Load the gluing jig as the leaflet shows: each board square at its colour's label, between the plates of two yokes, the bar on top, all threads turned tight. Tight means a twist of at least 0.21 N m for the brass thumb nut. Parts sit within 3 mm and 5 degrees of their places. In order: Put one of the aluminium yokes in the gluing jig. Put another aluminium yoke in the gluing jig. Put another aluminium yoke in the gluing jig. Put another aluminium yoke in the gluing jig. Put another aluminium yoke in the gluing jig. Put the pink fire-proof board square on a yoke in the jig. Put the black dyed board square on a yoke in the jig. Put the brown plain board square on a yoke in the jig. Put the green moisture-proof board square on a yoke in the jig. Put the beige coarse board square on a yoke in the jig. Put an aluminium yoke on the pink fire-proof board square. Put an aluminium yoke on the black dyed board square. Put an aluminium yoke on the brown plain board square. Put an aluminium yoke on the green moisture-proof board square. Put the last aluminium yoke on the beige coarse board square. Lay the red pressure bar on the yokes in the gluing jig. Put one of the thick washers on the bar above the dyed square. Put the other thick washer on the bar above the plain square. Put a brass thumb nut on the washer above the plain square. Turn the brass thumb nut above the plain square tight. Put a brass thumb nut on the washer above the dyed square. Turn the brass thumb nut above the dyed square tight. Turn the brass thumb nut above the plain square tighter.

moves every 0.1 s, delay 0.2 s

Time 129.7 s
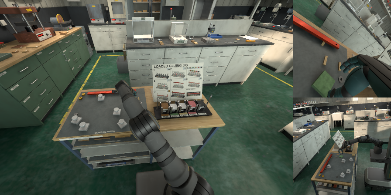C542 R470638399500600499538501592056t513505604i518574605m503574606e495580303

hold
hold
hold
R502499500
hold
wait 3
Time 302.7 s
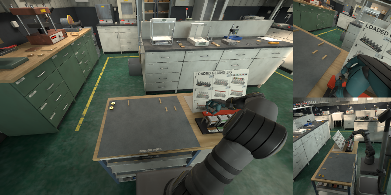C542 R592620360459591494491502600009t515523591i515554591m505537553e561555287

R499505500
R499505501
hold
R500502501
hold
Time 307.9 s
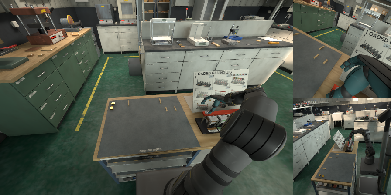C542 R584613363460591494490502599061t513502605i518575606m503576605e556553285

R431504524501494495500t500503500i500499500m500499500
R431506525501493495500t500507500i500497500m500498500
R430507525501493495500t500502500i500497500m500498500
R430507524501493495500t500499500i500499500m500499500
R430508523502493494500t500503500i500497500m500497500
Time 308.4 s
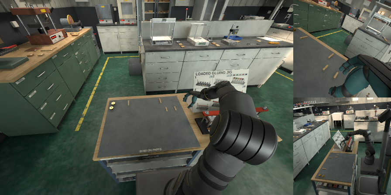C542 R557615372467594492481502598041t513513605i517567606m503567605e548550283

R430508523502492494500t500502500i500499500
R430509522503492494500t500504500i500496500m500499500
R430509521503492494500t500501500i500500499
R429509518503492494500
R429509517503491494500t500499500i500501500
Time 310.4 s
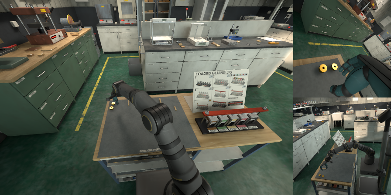C541 R437635391500600499442501581038t513514605i517564606m503564605e506578310

R485508503
hold
hold
hold
hold
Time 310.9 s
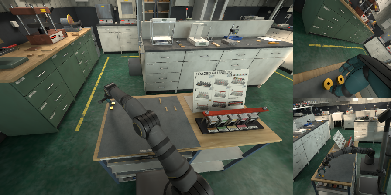C541 R432638392500600500441500581038t513514605i517564606m503564605e500587312

R501499500
hold
R502498499
hold
hold
R501500500
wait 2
R501509500
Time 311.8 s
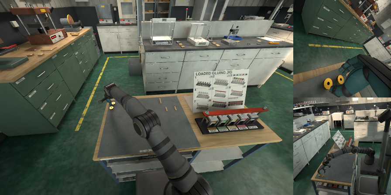C541 R432638392500600500441500581038t513514605i517564606m503564605e501586312

R501518499
R501527499
R501528500
R501525500
R501520500
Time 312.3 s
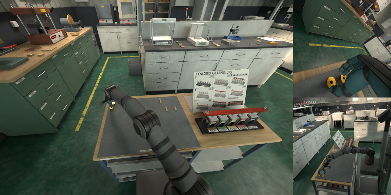C541 R432644391500600500441500581038t513514605i517564606m503564605e500587313

R501513500
hold
hold
hold
Rt500503500i500497500m500497500
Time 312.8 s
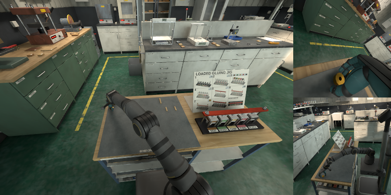C541 R432651391500600500441500581038t513514605i517564606m503564605e500589313

Rt500505500i500494500m500495500
Rt500505500m500495500
Rt500505500i500494500m500495500
Rt500505500i500494500m500495500
Rt500505500i500494500m500495500
Rt499505500i500494500m500495500
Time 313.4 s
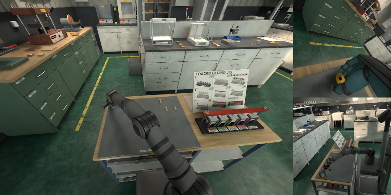C541 R432651391500600500441500581024t513520605i517557606m503557605e500589313

Rt500503499i500497499m500499500
Rt500510497i500494498m500498499
Rt501516495i500491497m500497498
R502498500t502518495i500489497m500495498
R506491499t502517495i499488496m500494498
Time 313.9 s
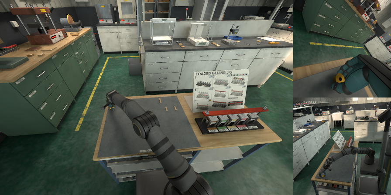C541 R432651391500600500441500581020t513522604i518554606m503556605e500589313

R513483497
R529477494500501500500
R544475491499502500500
R558476488499504500500
R564478486499505500500
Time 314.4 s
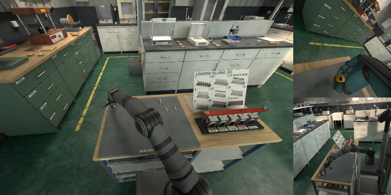C541 R439645390500600501442500581019t513523604i518554605m503555605e505579311

R566480485500506500500
R567481485500506500500
R568481485500507500500
R568482486499507499500
R568482485499507499500
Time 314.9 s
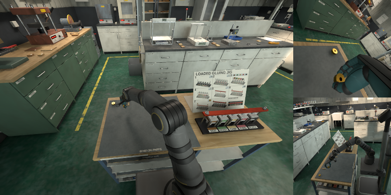C541 R465637384499600501448499586019t513523604i517553605m503555605e520561301

R568483486499507499500
R568483485499507500500
R568484486499508500500
R568484486499508500500
R568484486499508500500
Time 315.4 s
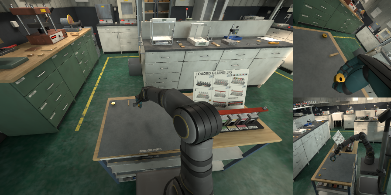C542 R497629380500600500459499591019t513523604i517553605m503555605e533552290

R569484486500508500500
R569485485500508499500
R568486485500508499500
R568486486499508499500
R568486486499508500500
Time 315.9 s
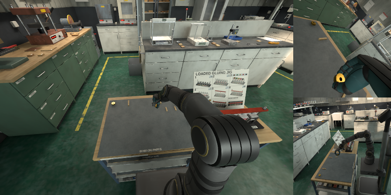C542 R522624375500600501469499595019t513523604i517553605m503555605e538548278

R568486486499508500500
R568487485499507500500
R568488486500507500500
R568488486500507500500
R568488486500507500500
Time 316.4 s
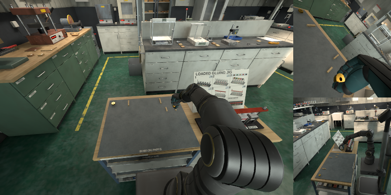C542 R550618369500600500479500598019t513523604i517553605m503555605e539548272

R568489486499506499500
R568490486499505499500
R567492486500505499500t503517495
R563495486500504500500
R551501489500503500500
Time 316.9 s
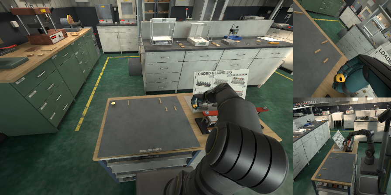C542 R578614363500600500487500599019t513523604i517553605m503555605e542548274

R536507493
R519507497
hold
R502501500
R500500500
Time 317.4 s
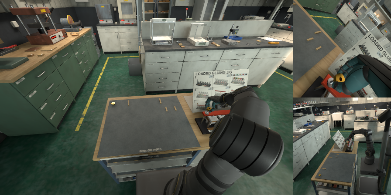C542 R592615360500600500490500599019t513523604i517553605m503555605e546549279

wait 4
R499500501
hold
hold
hold
R499502501501500499500
R498504501501500498500
R498505501
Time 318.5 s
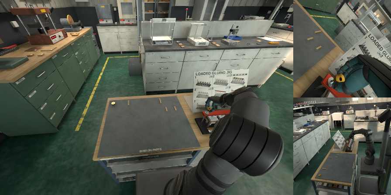C542 R592615360500600500490500599019t513523604i517553605m503555605e546549278

R498505501
R500505501
R500505501m501494497
hold
hold
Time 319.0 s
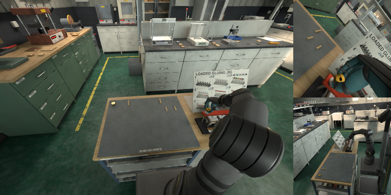C542 R591618360502600501490499599019t513523604i517553605m503555605e546549278

hold
R500500500500490500500
R500500500500479500500
R500501499500462500500
R501502499500450500500
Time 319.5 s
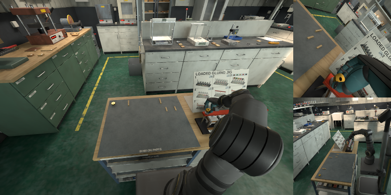C542 R591618360502600501485499599019t514522604i517553605m504555604e547549280

R501503499500441501500
R502503500500437501500
R502503499500436501500
R502503499500436500500
R502503500500437500500t500517495m500495498
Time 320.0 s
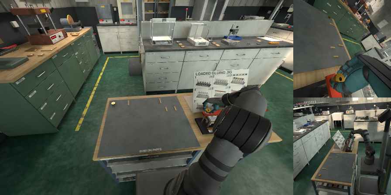C542 R592619360501600502422499563019t514522605i517553605m504554604e559558294

R502503500500440500500
R501502500499457500500
R500501501499478500500
R500501501499504500500
R499501500500523500500
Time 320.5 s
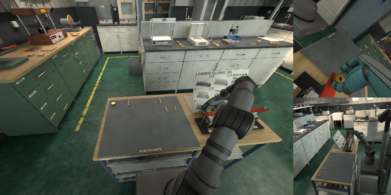C542 R592620359499600502401499488019t515522605i517554605m503554604e568570306

R499501500500544500500
R498501501500560500500
R498501502500571500500
R498501502500576500500
R498501502500577500500
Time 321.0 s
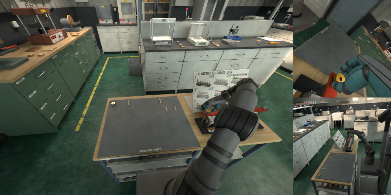C542 R592620359500600501406499535019t513522604i518553605m503555604e562560296

R499501503500576500500
R499501503500571500500
R500501502500566500500
R500501502500560499500
R501501502500554499500
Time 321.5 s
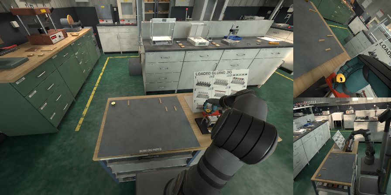C542 R591620360501600500485500599019t512522604i518553605m503555604e546549279

R501501502500549499500
R501501502500546499500
R501501502500546499500
R501501502500547499500
R502501501500550499500
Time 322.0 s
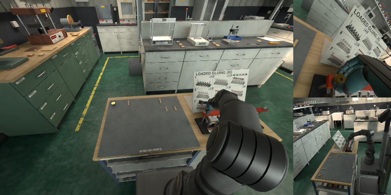C542 R592620361501600499556500583018t511523604i518553605m503556604e542548273

R502501501499558499500t505516496m500492498
R503501501499567499500
R503501501498574499500
R503501500498577499500
R502501500498577499500
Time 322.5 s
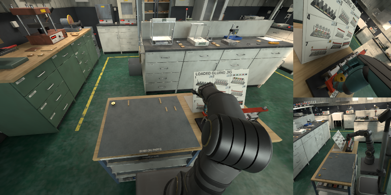C542 R592620361499600500598501519018t512524604i518553605m503556605e543550285

R502501499498577499500
R501501499498577499500
R500501499498573500500
R499501499499552500500
R499501500499529500500
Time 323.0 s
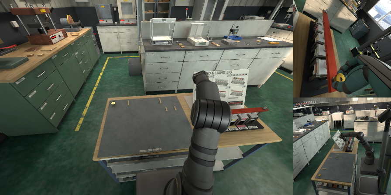C542 R593620361499600500562500421018t513523605i518553605m503555605e548564309

hold
hold
R499501501499500501500
hold
hold
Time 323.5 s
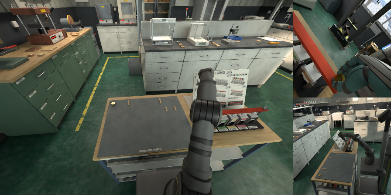C542 R593620360499600499530499405018t514523605i518553605m503555605e551569314

R498502500500499500500t501508498i500494498m501497499
R496502500501497499500t499500500i500499500m500499500
R496502500501495499500t500499500i500501500m500501500
R497502500500491500500t500499500i500501500m500502500
R498502501500483500500t500498500i499502500m500503500
R499501500499471500500t499497500i499502500m500503500
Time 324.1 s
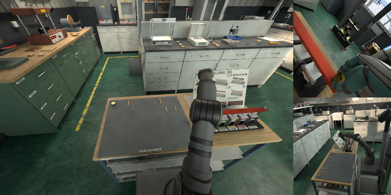C542 R593621360500600501534500406022t514521605i518556606m503557605e549567312

R500500500500454500500t499496500i499503500
R500499500500440500500i500502499
R500499501500430500500
R499499501500426500500t499500500
R499499501500425500500
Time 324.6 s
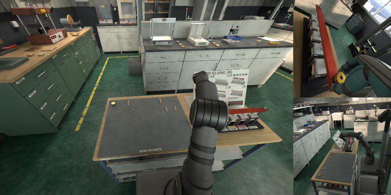C541 R591621359500600501584501445029t513518605i517560605m503560605e543557298

R499499500500425500500
R500499499500429499500
R500499499500434499500
R500499500501440500500
R501499500501447500500
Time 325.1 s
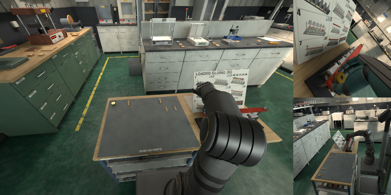C542 R592621360499600499590501544029t513518605i517560605m503560605e542549278

R502499500501452500500
R502499500501454500500
R502499501501453500500
R502499501501451500500
R501499502501447500500
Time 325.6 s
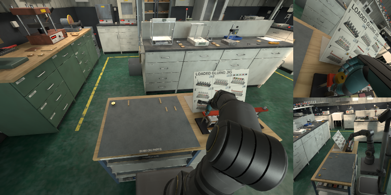C542 R592621360499600499540501592029t513518605i517560605m503560605e543548274

R501499502501439500500
R501499502501432500500
R501499501501426501500e540521542
R500500500500424501500
R500500499500424501500
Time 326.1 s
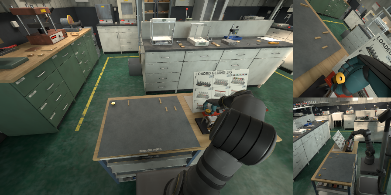C542 R592621360501600500457501590030t513518605i517560605m503560605e552552286

R500501499499424501500
R501501499499424501500
R501501499499431501500t500501499
R501501499499453501500
R500500499499476500500
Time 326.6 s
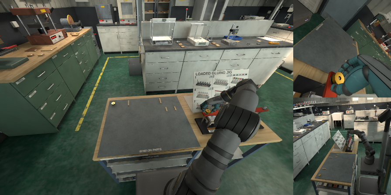C542 R592621360500600501400500497029t513518605i517560605m503560605e567567303

hold
hold
R500500500
Rm500499500
R500500500499501500500t500504500i500496500m500495500
R500499499499502500500
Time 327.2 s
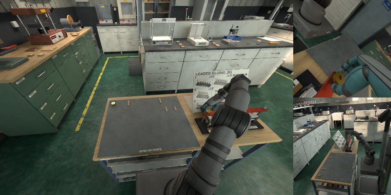C542 R592621360500600500401500485029t513519604i517560605m503560605e568571307

R500498499500504500500m500495500
R500498500500507500500t500498500m500495500
R500499500500514500500t501500500i500501500m500499500
R500500500500524500500t501507499i500497500m501498499
R500500500500540500500t501513497i500494498m501497498
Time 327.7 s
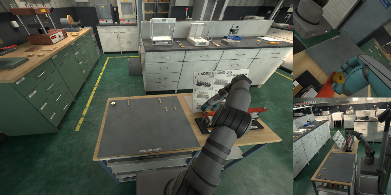C541 R591620358500600500400500494024t513519604i517557605m503555606e567570304

R500500500500556500500t500508499i500496499m500498499
R500499500500569500500i500497499m500498499
R500499500500575500500t502508498i500496499
R500499500500577500500t503511497i500495499m500497499
R500499500500577500500t504512497i499494499
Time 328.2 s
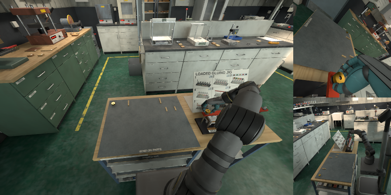C542 R592621360500600499422501563020t511522604i518556605m503554605e560557293

R499499500501573500500t504513496i499493498m500496498
R499499500501567500500t504514496i499492497
R499500500501561500500
R499499500500555500500t504515496i500490497m500494498
R498499501500550499500m500494499
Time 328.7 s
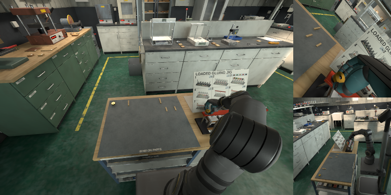C542 R593621360499600499511501599019t512523604i517556604m503554604e545549277

R498499502500547499500
R498499502500548499500
R499499502501550499500
R500499502500553499500
R500499502500559498500
